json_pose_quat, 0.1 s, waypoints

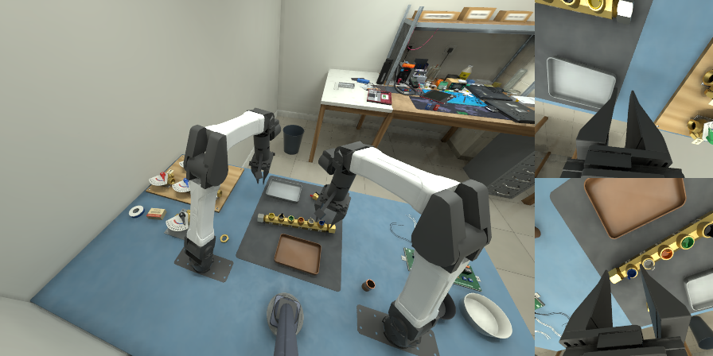R 273 -65 112, -13 3 -99, 24 97 -1, 45. L 377 197 121, -3 -2 -100, -11 99 -2, 20. Camera -83 24 645, 66 21 -72, 30 -95 0
{"right": {"position": [0.273, -0.065, 0.112], "rotation": [0.066, -0.120, -0.991, -0.005], "gripper": 0.045}, "left": {"position": [0.377, 0.197, 0.121], "rotation": [0.015, 0.056, -0.998, 0.012], "gripper": 0.020}}

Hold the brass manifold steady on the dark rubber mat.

{"right": {"position": [0.277, -0.066, 0.111], "rotation": [0.087, -0.177, -0.980, -0.008]}, "left": {"position": [0.363, 0.186, 0.123], "rotation": [0.015, 0.082, -0.997, 0.009]}}
